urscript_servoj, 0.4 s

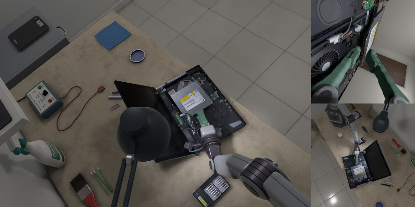R joints 47 86 78 35 -57 -99, 345 -518 782, 20 -92 -35, 7 -34 94, 14. Camera 372 -196 1590, 17 -42 -89, -98 -3 -17
servoj([0.8152, 1.5089, 1.3615, 0.6127, -0.9877, -1.7301])
rq_move(219)

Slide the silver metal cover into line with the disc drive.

servoj([0.8336, 1.5328, 1.2646, 0.6213, -0.9245, -1.7764])
